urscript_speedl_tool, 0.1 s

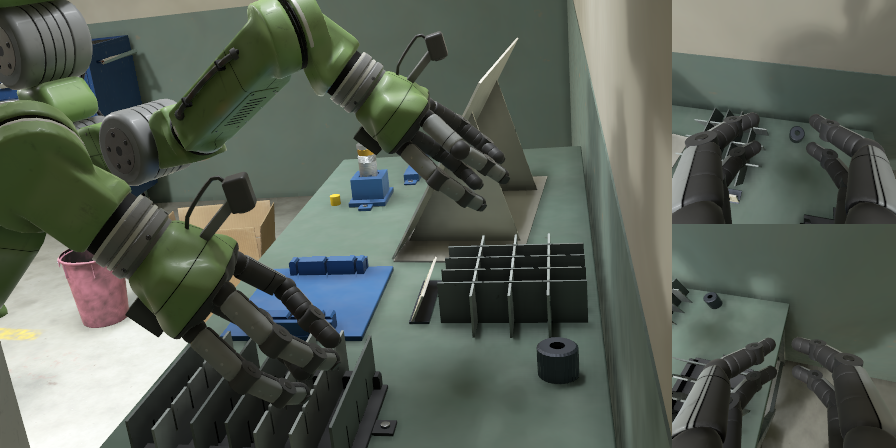R -58 302 571, 71 71 -2, -2 0 -100, 17, tips 18 -16 146, 18 17 146, -18 17 146, -18 -17 146. L 125 251 841, 73 68 -9, -12 0 -99, 55, tips 18 35 147, 18 -35 147, -18 -35 146, -18 35 146. Base. Camera 469, -4 32 95, 99 12 0

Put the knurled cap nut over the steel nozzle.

speedl(in_tool([0.000, 0.000, 0.000, 0.00, 0.00, 0.00]), a=5) # right
rq_move(220) # right
set_thumb([0.000, 0.000, 0.000]) # right
set_index([0.000, 0.000, 0.000]) # right
set_middle([0.000, 0.000, 0.000]) # right
set_ring([0.000, 0.000, 0.000]) # right
speedl(in_tool([0.106, 0.110, 0.139, -0.11, 0.00, 0.13]), a=5) # left
rq_move(143) # left
set_thumb([0.000, 0.000, 0.000]) # left
set_index([0.000, 0.000, 0.000]) # left
set_middle([0.000, 0.000, 0.000]) # left
set_ring([0.000, 0.000, 0.000]) # left
set_base([0.000, 0.000, 0.00])
